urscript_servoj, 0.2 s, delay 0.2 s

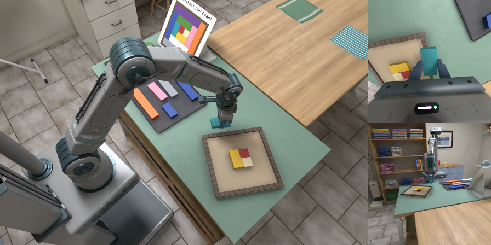R joints 17 34 -9 97 7 50 13, 548 -219 121, 1 0 -100, 67 74 0, 39. Torso joints 555. Base. Camera 64 -461 973, 38 35 -86, 69 -73 1
servoj([0.3030, 0.5914, -0.1626, 1.6861, 0.1210, 0.8672, 0.2224])
rq_move(166)
set_torso([0.555])
set_base([0.000, 0.000, 0.0000])

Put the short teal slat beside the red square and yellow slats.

servoj([0.4332, 0.6696, -0.1503, 1.5388, 0.1074, 0.9307, 0.0344])
rq_move(175)
set_base([0.000, 0.000, 0.0001])
